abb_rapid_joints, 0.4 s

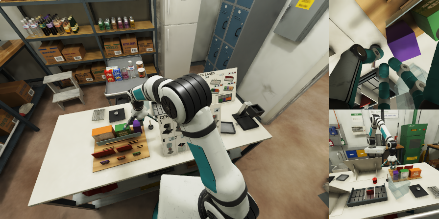R joints -40 36 94 0 47 22, 506 381 153, 3 2 -100, 95 32 3, 15, tips 0 -15 146, 113 -37 129, 9 12 147, -9 13 147, -113 -36 129. Torso joints 771. Base. Camera 20 194 854, 65 4 -76, 7 -100 0
MoveAbsJ [-40.4,36.5,93.9,0.0,47.4,21.7], vmax, fine, tool0;
g_MoveTo 14.8;
Set_thumb [0.0,-15.1,146.5];
Set_index [112.6,-36.8,129.3];
Set_middle [8.9,12.3,146.6];
Set_ring [-9.4,12.8,147.1];
Set_little [-112.6,-36.4,129.2];
Set_torso [770.9];
Set_base [0.0,0.0,0.0];

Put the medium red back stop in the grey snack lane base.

MoveAbsJ [-49.7,36.1,97.9,0.7,44.9,30.3], vmax, fine, tool0;
g_MoveTo 14.9;
Set_thumb [0.0,-15.0,146.4];
Set_index [112.9,-36.9,129.5];
Set_middle [8.5,12.1,146.3];
Set_ring [-9.4,13.0,147.0];
Set_little [-112.3,-36.8,129.9];
Set_base [0.2,-0.1,0.0];
